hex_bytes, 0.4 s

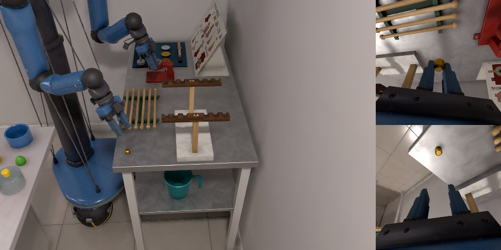R -242 834 905, 40 89 -21, 46 0 89, 42. L -148 796 1306, 37 92 -11, 29 -1 96, 21. Base. Camera 989, 1 67 74, 100 -1 0

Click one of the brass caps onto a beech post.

8008008008008008008E83666477CE8B278A9B8FF2800800800
